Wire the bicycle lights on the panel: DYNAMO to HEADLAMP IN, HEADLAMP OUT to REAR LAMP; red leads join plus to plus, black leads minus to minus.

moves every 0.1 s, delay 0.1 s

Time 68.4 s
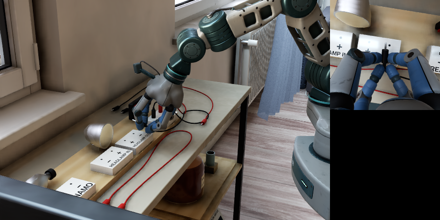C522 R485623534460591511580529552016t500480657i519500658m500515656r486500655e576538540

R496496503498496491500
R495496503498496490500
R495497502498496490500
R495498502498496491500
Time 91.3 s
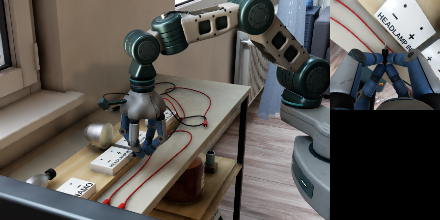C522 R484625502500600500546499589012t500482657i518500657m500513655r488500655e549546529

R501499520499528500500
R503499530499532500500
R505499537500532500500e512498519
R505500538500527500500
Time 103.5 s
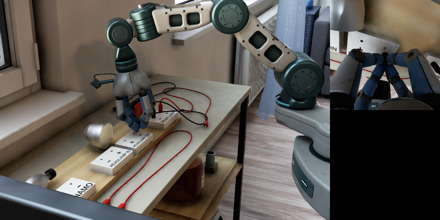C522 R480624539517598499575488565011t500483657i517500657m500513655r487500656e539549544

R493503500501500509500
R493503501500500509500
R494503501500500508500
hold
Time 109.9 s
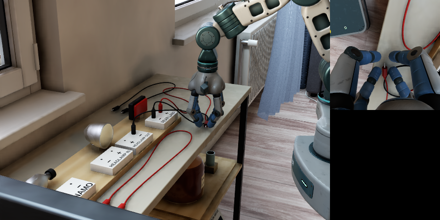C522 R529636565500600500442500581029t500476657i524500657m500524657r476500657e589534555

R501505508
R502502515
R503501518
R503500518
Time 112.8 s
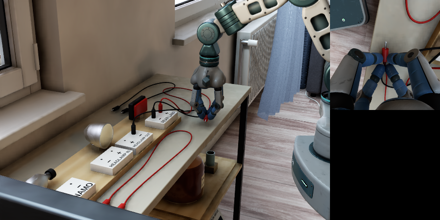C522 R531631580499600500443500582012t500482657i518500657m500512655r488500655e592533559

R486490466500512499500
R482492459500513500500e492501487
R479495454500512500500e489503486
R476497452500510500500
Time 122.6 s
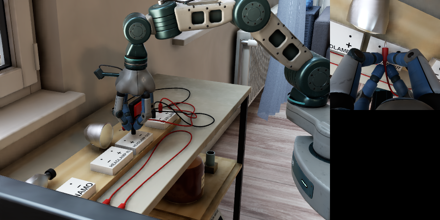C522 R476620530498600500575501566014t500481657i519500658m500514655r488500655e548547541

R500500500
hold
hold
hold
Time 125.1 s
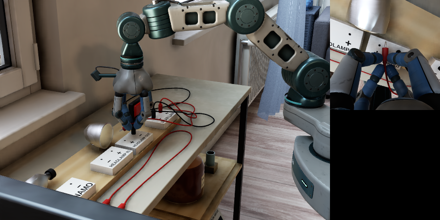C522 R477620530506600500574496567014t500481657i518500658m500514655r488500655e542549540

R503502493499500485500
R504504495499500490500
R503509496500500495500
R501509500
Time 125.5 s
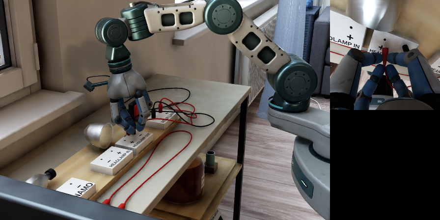C522 R478622527524597499572483567014t500481657i518500658m500514655r488500655e532548538

R499507501
R497503500500500503500e507499500
R496499500500500508500e516494500
R495498501500500511500e521492501
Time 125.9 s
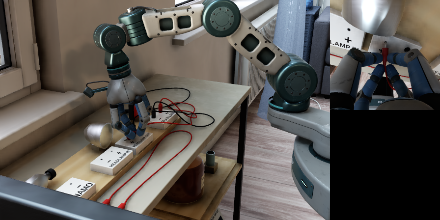C522 R478624527522598499573485567014t500481657i518500657m500514655r488500655e535548538

R494499501501500512500e521494501
R494499500501500512500
R494499500501500512500
R494500501501500512500t500501500i497500499m500501501r500500501
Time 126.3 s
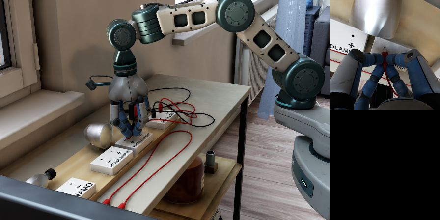C522 R475624527505600500574497567011t500484656i516500656m500513655r486500655e543545538

R493501501501500512500
R493502501501500511500r501500499
R493502500500500511500t500502499i497500499m500498499r503500498
R495501500500500508500r503500498
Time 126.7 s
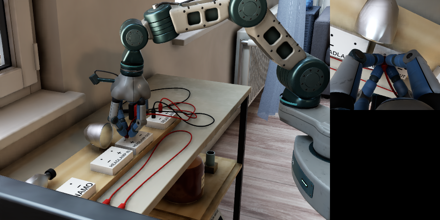C522 R472624528488599501574508567012t500484656i514500656m500515656r484500656e549542539

R498500501500500504500m500497499
Ri497500499r503500499
Rt500501500i498500499m500499499r502500499
hold
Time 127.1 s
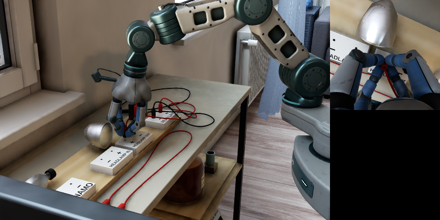C522 R471624528483598501573512567011t500485656i514500656m500514656r485500656e551542539

R499501500t500504499i493500497m500494497r507500497
R499503500t500506497i489500494m500490495r511500495
R499505501t500506497
R499507501t500507496i488500493m500489494r512500494
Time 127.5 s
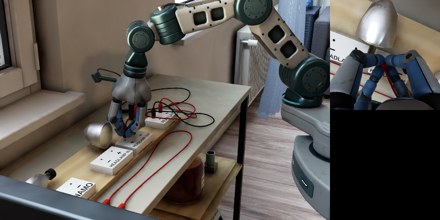C522 R471625528483598501573512567009t500486656i513500656m500514655r486500655e550542539

R499509501t500508496i486500492m500487493r514500493
R499510500t500509495i484500491m500485492r516500491
R500511500
R500513500
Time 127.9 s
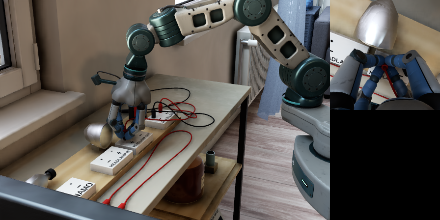C522 R470626528482598501573513567007t500487655i513500655m500513655r486500655e550543539

R500512501r515500492
hold
hold
R500503501
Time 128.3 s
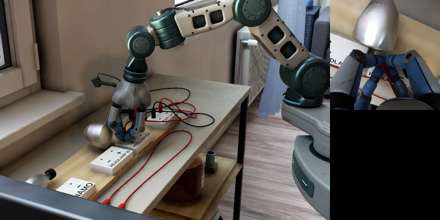C522 R470628528482598501573513567007t500487655i513500655m500513655r487500655e550543539

R500499500i485500491
R500498500t500505497i490500494m500491495r510500495
Rt500498500i500500499m500501500r501500500
Rt500493502i507500502m500507502r494500502
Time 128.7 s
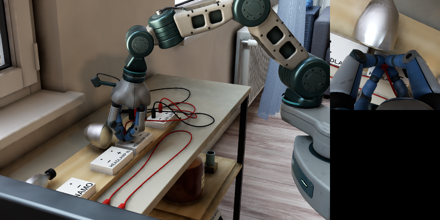C522 R470627528483599501573512567009t500486655i513500656m500514655r486500655e550543539

Rt500493502i508500502m500508503r493500502
Ri508500502m500508503r493500502
Rt500498501i504500501m500503501r496500501
R501499500t500496500i504500500m500504500r496500500
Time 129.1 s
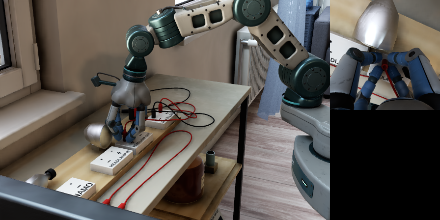C522 R470627528483598501573512567024t500479657i522500658m500521658r479500657e550543539

R500494500t500497500
R500489500
R501482500
R503477499
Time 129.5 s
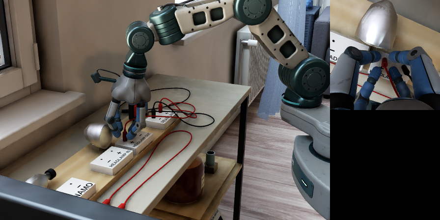C522 R470623528483598501573512567029t500476657i524500657m500524657r476500657e551541539

R504473498
R505473496500499500500
R503475488500495499500
R502478478500491498500
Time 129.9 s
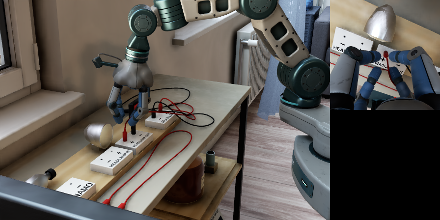C522 R472611526483598500571513569030t500476657i524500657m500525658r476500657e554538538

R502484464501484497500e493502486
R503489453501478497500e490505482
R503495446501472496500
R503499443501468495500
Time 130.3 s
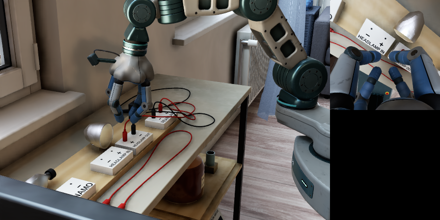C522 R473606507488599497548509588030t500476657i524500657m500525658r476500657e550539531

R502503443502467495500
R503507445502467495500
R503513446503468496500
R503517448503469497500
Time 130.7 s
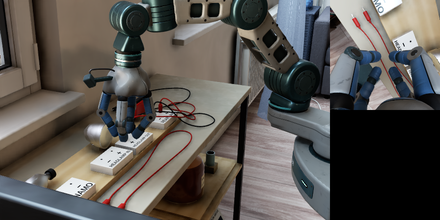C522 R475609483496600497501503600030t500476657i524500657m500524658r476500657e541543519

R503521455502474498500e485517471
R502524465502481498500
R501526479501487499500
R501525487501490500500
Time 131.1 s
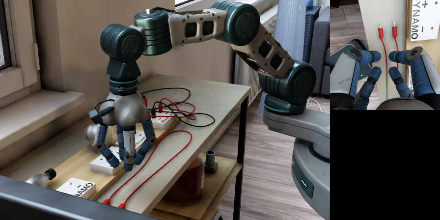C522 R476619468500600500471500596030t500476657i524500657m500524658r476500657e536549508

R501516495
R500505498500498500500
R500500500
hold
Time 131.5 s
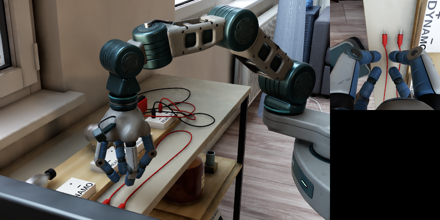C522 R476623467501600500466500594030t500476657i524500657m500524658r476500657e535550506

R500502499
R498514495500501500500
R496526491
R497529492
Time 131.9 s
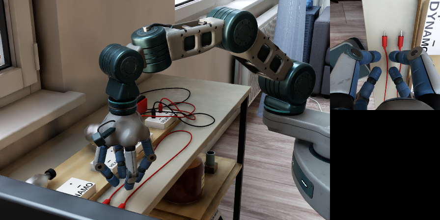C522 R475629465501600500467500594030t500476657i524500657m500524658r476500657e534553505

R499525496
R500518499
R500513500
R500510500
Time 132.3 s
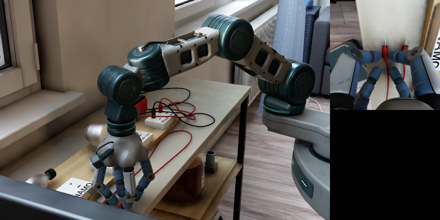C522 R475637464501600500467500594030t500476657i524500657m500524658r476500657e532556503

R500508500
R500505500
R500505500
R500505500500500500500t500504500i496500500m500496500r504500500
hold
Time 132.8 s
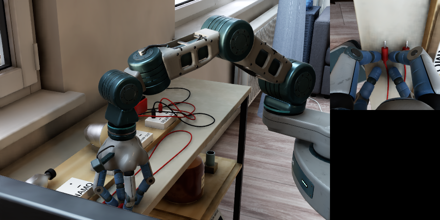C522 R475638464500600500467500594029t500476657i524500657m500524657r476500657e532556503

Rt500504500i496500500m500496500r504500500
Rt500504500i496500500m500496500r504500500
Rt500504500i496500500m500496500r504500500
Rt500499500i501500500m500496500
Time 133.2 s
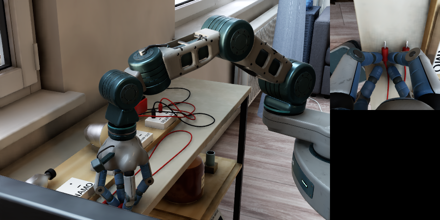C522 R475638463500600500467500594021t500480657i520500657m500520657r481500657e532556503

Rt500503499i495500498m500496498r504500498
Rt500505498i492500497m500494497r506500497
hold
hold
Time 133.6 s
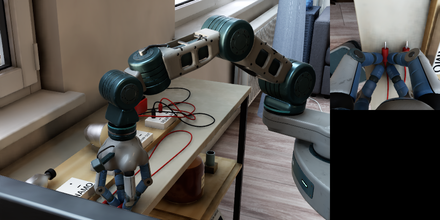C522 R475638463500600499467500594015t500481657i518500657m500515656r486500655e532556503

R500498501e500503500
R500492501
R500483500
R500477501500502500500
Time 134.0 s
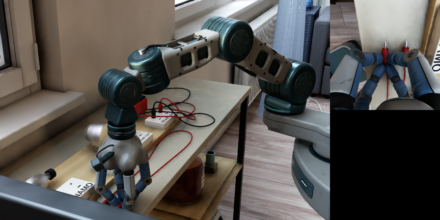C522 R475636464500600500467500594013t500482657i518500657m500513655r488500654e533555504

R499473507500510500500
R499473515500518500500
R500476523500526500500
R500482528500531500500
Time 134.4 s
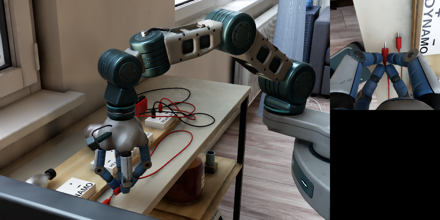C522 R474625468500600500485500599013t500482657i518500657m500513655r488500654e535550508

R500488531500533499500
R499492530500533499500e504496518
R499495530501533499500e506497517
R499497529501533500500e506496515
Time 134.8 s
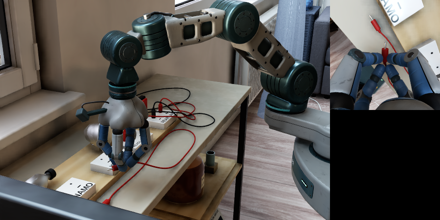C522 R474620480500600500533500595013t500482657i518500657m500513655r488500654e538547516

R500499529501533500500e506496515
R500500530500532500500
R499502531500531500500
R499504530500529500500
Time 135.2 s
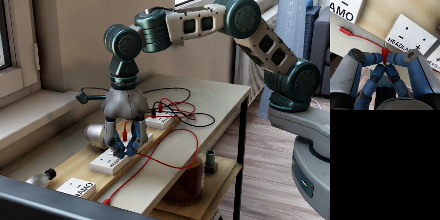C522 R474620493500600500573500569013t500482657i518500657m500513655r488500654e540545522

R500506522500521500500
R499506515500513500500e500494505
R497505511501509500500e497481495
R499506509501509500500e498472487
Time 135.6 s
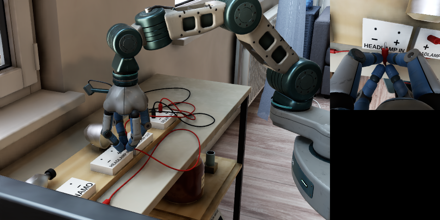C522 R474622502500600500589500546013t500482657i518500657m500513655r488500654e540542525

R502509507500509500500e499477485
R502510506500507500500e499486486
R501507504501504500500e499494491
Re500498496
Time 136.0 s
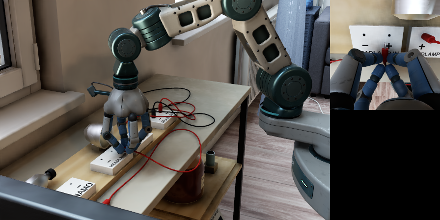C522 R474626505500600500594500535013t500482657i518500657m500513655r488500654e539535520

hold
R500500500500500500500
hold
hold
R500502500i494500497r499500500
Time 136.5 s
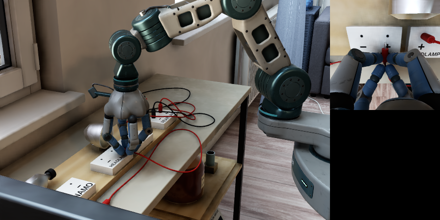C522 R474626505500600500594500535013t500482657i518500657m500513655r488500654e539535520

R500504499t500503499i495500498m500501501r499500501
R500504499t500502499i497500498m500502501r498500501
R500503500t500501500i499500500m500504502r495500502
Rt500499500i501500500m500505502r494500502
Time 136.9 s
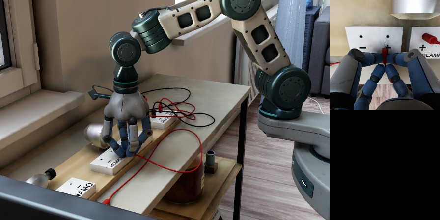C522 R474628505500600500594500535014t500481657i518500657m500514655r487500655e539535519

R500501500r495500502
R500503500
R500505500500500501500
R501505499503500507500t500501500
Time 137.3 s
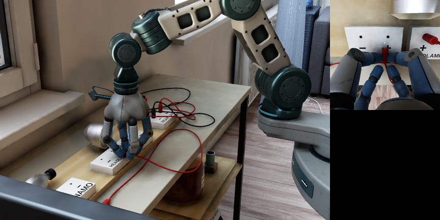C522 R474628505500600500594500534019t500480657i519500657m500518657r481500657e539535519

R502506499506500513500
R503507499508500516500
R502507499508500517500
R502507499508500517500t500499501i500500501e518491487
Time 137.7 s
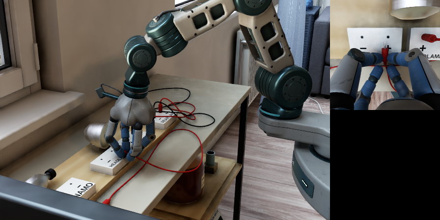C522 R474629504481598509592515535018t500482657i519500657m500519657r481500657e548531517

R501507500508500517500m500501501e515490477
R501507500509500517500e513491468
R501508500509500516500e511494462
R501507500508500516500e508497458
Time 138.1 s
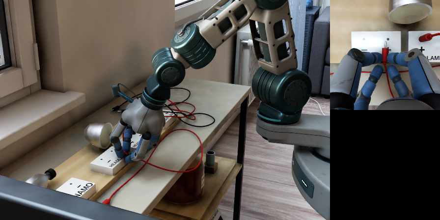C522 R474630505459589518587532537020t500480658i519500657m500519658r481500657e554527510

R501507500508500516500e503500454
R501507500509500517500i501500501e497503452
R502506500508500516500e493506455
R502505501505501510500t500501499m500499499e494505471
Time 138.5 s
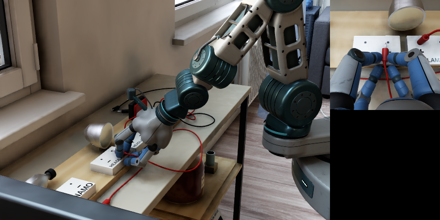C522 R474631504436571529575550543021t500480658i520500658m500520658r481500657e555527487

Rt500502499i499500500
hold
Ri498500499
Rt500502499
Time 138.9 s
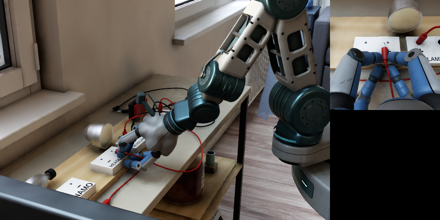C522 R474632504432567531573553544021t500480658i521500659m500519657r480500657e555528484

R500501501i497500499
Rt500503499
R501500500t500502500i496500499
R502500500t500504499i492500497m500495498r506500498
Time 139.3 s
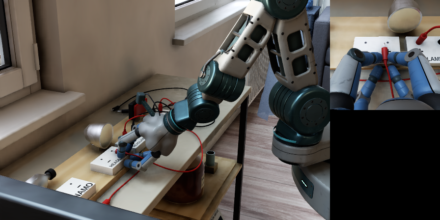C522 R474632504433567531573553544020t500480658i521500658m500519657r480500658e555528484

R502499500t500504498i492500496m500494497r506500497
Rt500503498i494500497m500496498r504500498
hold
Ri496500498
